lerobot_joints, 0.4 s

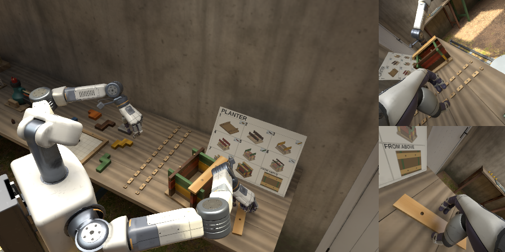R joints 96 28 -119 77 65 -76 111, 673 -255 876, 0 1 -100, 59 -81 -1, 54, tips 15 12 124, 24 82 126, 6 81 125, -10 40 66, -22 39 59. L joints 86 77 -77 111 117 -70 -44, 451 286 1024, 0 0 -100, -25 97 0, 29, tips 15 -25 124, 24 -68 126, 6 -69 125, -10 -40 66, -21 -39 59. Torso joints 677. Base. Camera -14 -735 1994, 47 60 -64, 80 -60 2
{"right_j1.pos": 96.0, "right_j2.pos": 28.5, "right_j3.pos": -119.2, "right_j4.pos": 76.8, "right_j5.pos": 64.5, "right_j6.pos": -75.5, "right_j7.pos": 111.3, "right_grip.pos": 57, "right_thumb_x.pos": 15.2, "right_thumb_y.pos": 12.0, "right_thumb_z.pos": 124.4, "right_index_x.pos": 24.0, "right_index_y.pos": 81.5, "right_index_z.pos": 125.5, "right_middle_x.pos": 6.1, "right_middle_y.pos": 81.2, "right_middle_z.pos": 125.1, "right_ring_x.pos": -9.9, "right_ring_y.pos": 39.9, "right_ring_z.pos": 66.1, "right_little_x.pos": -21.6, "right_little_y.pos": 39.1, "right_little_z.pos": 59.3, "left_j1.pos": 85.5, "left_j2.pos": 77.1, "left_j3.pos": -77.5, "left_j4.pos": 111.2, "left_j5.pos": 116.8, "left_j6.pos": -70.2, "left_j7.pos": -43.9, "left_grip.pos": 30, "left_thumb_x.pos": 14.8, "left_thumb_y.pos": -25.1, "left_thumb_z.pos": 124.2, "left_index_x.pos": 23.7, "left_index_y.pos": -68.3, "left_index_z.pos": 125.6, "left_middle_x.pos": 6.0, "left_middle_y.pos": -68.9, "left_middle_z.pos": 125.3, "left_ring_x.pos": -9.7, "left_ring_y.pos": -40.3, "left_ring_z.pos": 65.9, "left_little_x.pos": -21.3, "left_little_y.pos": -39.0, "left_little_z.pos": 59.3, "t1.pos": 676.7, "forward.pos": 0.0, "left.pos": 0.0, "turn_left.pos": 0.0}

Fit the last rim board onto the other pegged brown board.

{"right_j1.pos": 95.3, "right_j2.pos": 27.8, "right_j3.pos": -120.1, "right_j4.pos": 76.2, "right_j5.pos": 63.9, "right_j6.pos": -74.8, "right_j7.pos": 112.3, "right_grip.pos": 50, "right_thumb_x.pos": 15.2, "right_thumb_y.pos": 17.0, "right_thumb_z.pos": 124.4, "right_index_x.pos": 24.0, "right_index_y.pos": 76.5, "right_index_z.pos": 125.5, "right_middle_x.pos": 6.1, "right_middle_y.pos": 76.2, "right_middle_z.pos": 125.1, "right_ring_x.pos": -9.9, "right_ring_y.pos": 39.9, "right_ring_z.pos": 65.5, "right_little_x.pos": -21.4, "right_little_y.pos": 39.1, "right_little_z.pos": 59.3, "left_j1.pos": 85.6, "left_j2.pos": 77.0, "left_j3.pos": -77.5, "left_j4.pos": 111.1, "left_j5.pos": 116.9, "left_j6.pos": -70.2, "left_j7.pos": -43.9, "left_grip.pos": 30, "left_thumb_x.pos": 14.8, "left_thumb_y.pos": -25.2, "left_thumb_z.pos": 124.2, "left_index_x.pos": 23.6, "left_index_y.pos": -68.3, "left_index_z.pos": 125.6, "left_middle_x.pos": 5.5, "left_middle_y.pos": -69.4, "left_middle_z.pos": 125.4, "left_ring_x.pos": -9.9, "left_ring_y.pos": -40.6, "left_ring_z.pos": 65.7, "left_little_x.pos": -20.6, "left_little_y.pos": -39.1, "left_little_z.pos": 59.0, "t1.pos": 676.1, "forward.pos": 0.0, "left.pos": 0.0, "turn_left.pos": 0.0}
